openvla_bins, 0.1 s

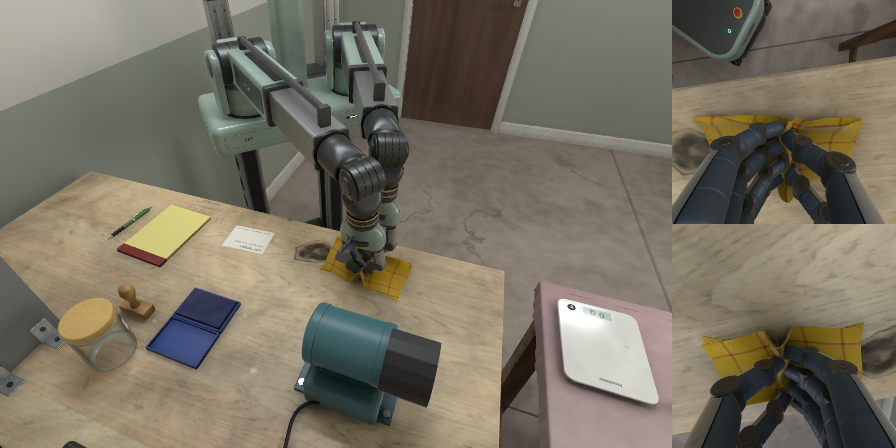R 58 93 764, 6 68 73, -86 -34 39, 0, tips 0 -7 146, 12 8 146, -12 6 148. L 82 61 799, -5 80 60, 85 35 -39, 0, tips 0 6 146, 12 -8 146, -12 -6 148. Camera 1482, -2 -75 -67

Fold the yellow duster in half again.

132 121 116 124 135 125 0 128 128 128 128 128 128 128 128 128 132 121 116 125 132 124 0 128 128 128 128 128 128 128 128 128
